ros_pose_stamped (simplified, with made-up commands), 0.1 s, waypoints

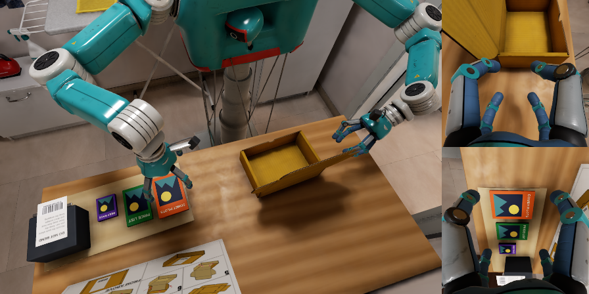R 468 -370 172, 0 1 -100, 73 -68 0, 121, tips 0 -67 123, 66 0 123, 0 67 123, -66 0 124. L 504 150 101, 5 -76 -65, -68 -50 53, 59, tips 0 36 123, 36 0 123, 0 -36 123, -36 0 123. Base. Camera 723 -302 708, -47 14 -87, 30 95 -1
right_pose: {position: {x: 0.4683, y: -0.3699, z: 0.1722}, orientation: {x: -0.917, y: -0.399, z: -0.004, w: 0.004}}
right_gripper: {position: 0.1208}
right_thumb: {thumb_x: 0.0000, thumb_y: -0.0671, thumb_z: 0.1232}
right_index: {index_x: 0.0661, index_y: 0.0000, index_z: 0.1235}
right_middle: {middle_x: 0.0000, middle_y: 0.0671, middle_z: 0.1229}
right_ring: {ring_x: -0.0664, ring_y: 0.0000, ring_z: 0.1235}
left_pose: {position: {x: 0.5036, y: 0.1503, z: 0.1008}, orientation: {x: 0.848, y: -0.324, z: 0.175, w: 0.380}}
left_gripper: {position: 0.0591}
left_thumb: {thumb_x: 0.0000, thumb_y: 0.0363, thumb_z: 0.1227}
left_index: {index_x: 0.0362, index_y: 0.0000, index_z: 0.1228}
left_middle: {middle_x: 0.0000, middle_y: -0.0362, middle_z: 0.1233}
left_ring: {ring_x: -0.0364, ring_y: 0.0000, ring_z: 0.1233}
base: {forward: 0.0000, left: 0.0000, turn_left: 0.000}

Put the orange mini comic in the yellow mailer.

right_pose: {position: {x: 0.4680, y: -0.3701, z: 0.1728}, orientation: {x: -0.917, y: -0.399, z: -0.004, w: 0.004}}
right_gripper: {position: 0.1261}
right_thumb: {thumb_x: 0.0000, thumb_y: -0.0979, thumb_z: 0.1059}
right_index: {index_x: 0.0981, index_y: 0.0000, index_z: 0.1062}
right_middle: {middle_x: 0.0000, middle_y: 0.0989, middle_z: 0.1058}
right_ring: {ring_x: -0.0985, ring_y: 0.0000, ring_z: 0.1062}
left_pose: {position: {x: 0.5029, y: 0.1504, z: 0.1012}, orientation: {x: 0.848, y: -0.325, z: 0.176, w: 0.380}}
left_thumb: {thumb_x: 0.0000, thumb_y: 0.0371, thumb_z: 0.1227}
left_index: {index_x: 0.0362, index_y: 0.0000, index_z: 0.1229}
left_middle: {middle_x: 0.0000, middle_y: -0.0365, middle_z: 0.1233}
left_ring: {ring_x: -0.0367, ring_y: 0.0000, ring_z: 0.1233}
base: {forward: -0.0008, left: 0.0000, turn_left: 0.000}
